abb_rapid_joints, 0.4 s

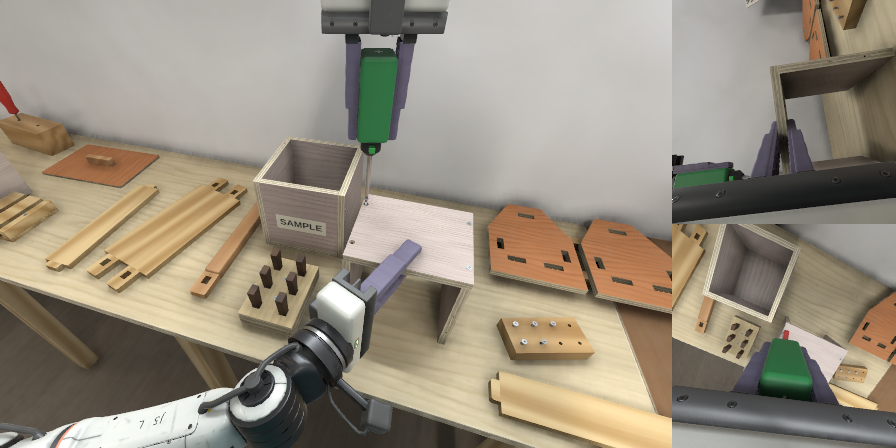R joints 119 1 -107 44 121 -99 41, 560 -49 296, 1 0 -100, 0 -100 0, 42. L joints 30 25 -73 121 -37 -42 -20, 454 -102 156, 76 -65 0, 0 0 -100, 12. Torso joints 374. Base. Head 0 43. Camera 151 0 498, 73 0 -68, 0 -100 0
T_ROB_R: MoveAbsJ [118.6,1.2,-107.3,43.7,121.0,-99.5,41.0], vmax, fine, tool0;
T_ROB_R: g_MoveTo 41.8;
T_ROB_L: MoveAbsJ [30.2,24.9,-73.0,121.2,-37.4,-42.4,-20.4], vmax, fine, tool0;
T_ROB_L: g_MoveTo 11.8;
Set_torso [373.6];
Set_base [0.0,0.0,0.0];
Set_head [0.0,43.0];

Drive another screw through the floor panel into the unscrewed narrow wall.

T_ROB_R: MoveAbsJ [117.5,1.2,-107.5,43.7,120.7,-98.8,41.0], vmax, fine, tool0;
T_ROB_R: g_MoveTo 31.5;
T_ROB_L: MoveAbsJ [29.8,25.0,-73.2,120.4,-37.2,-42.2,-20.1], vmax, fine, tool0;
T_ROB_L: g_MoveTo 0.0;
Set_torso [372.8];
Set_base [-0.1,-0.1,0.0];
Set_head [0.2,43.0];
